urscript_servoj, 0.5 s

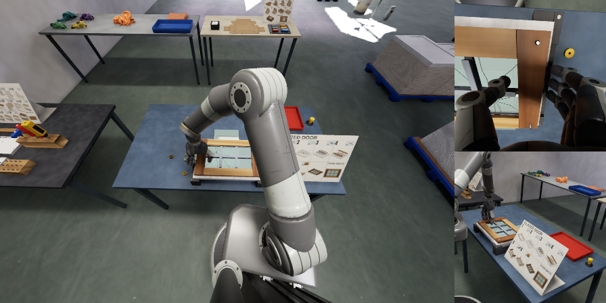R joints -31 43 23 104 -38 44 -41, 417 412 905, 0 0 -100, -16 99 0, 76, tips 0 -52 176, 30 47 178, 0 47 178, -30 47 178. Torso joints 825. Base. Head 11 57. Camera 9 170 1681, 53 10 -84, 19 -98 0
servoj([-0.5348, 0.7549, 0.4094, 1.8100, -0.6588, 0.7739, -0.7218])
rq_move(127)
set_thumb([0.000, -0.052, 0.176])
set_index([0.030, 0.047, 0.178])
set_middle([0.000, 0.047, 0.178])
set_ring([-0.030, 0.047, 0.178])
set_torso([0.825])
set_base([0.000, 0.000, 0.0000])
set_head([0.1944, 0.9955])

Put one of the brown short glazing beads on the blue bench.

servoj([-0.5389, 0.7607, 0.4088, 1.8004, -0.6598, 0.7925, -0.7288])
rq_move(150)
set_thumb([0.000, -0.045, 0.176])
set_index([0.030, 0.040, 0.178])
set_middle([0.000, 0.040, 0.178])
set_ring([-0.030, 0.040, 0.178])
set_base([0.000, 0.000, 0.0002])
set_head([0.1933, 0.9960])
